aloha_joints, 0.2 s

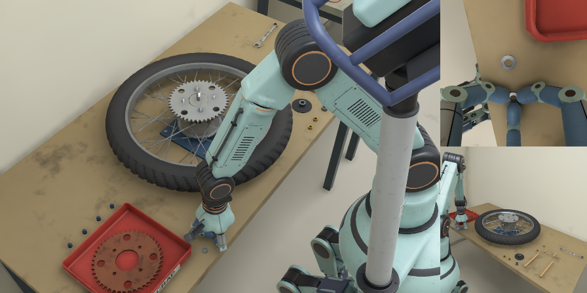R joints -46 30 119 -19 24 93, 263 309 -1, 0 0 -100, 86 -50 0, 11, tips 0 -14 132, 11 6 132, -11 7 132. Torso joints 194. Base. Camera -168 777 1083, 44 -49 -75, -76 -66 -1
[-0.800, 0.527, 2.077, -0.328, 0.425, 1.619, 0.08, 0.000, -0.014, 0.132, 0.011, 0.006, 0.132, -0.011, 0.007, 0.132, 0.194, 0.000, 0.000, 0.000]

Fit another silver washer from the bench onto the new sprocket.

[-0.794, 0.496, 2.084, -0.311, 0.445, 1.604, 0.00, 0.000, -0.012, 0.131, 0.008, 0.004, 0.130, -0.008, 0.004, 0.130, 0.194, 0.000, 0.000, 0.000]
